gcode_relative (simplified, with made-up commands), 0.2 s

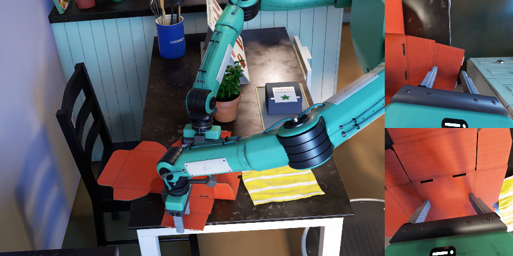R 631 73 16, 3 15 -99, -98 20 0, 100. L 687 328 13, -2 -7 -100, 20 98 -7, 59. Base. Camera 559 1399 1043, 6 -83 -56, -100 -2 -8

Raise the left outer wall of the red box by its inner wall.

T1 G91 G1 X-0.3 Y0.1 Z0.3 A0.0 B0.0 C0.0 S100.0
T2 G91 G1 X-2.2 Y-6.8 Z-3.1 A0.0 B0.0 C0.0 S59.7
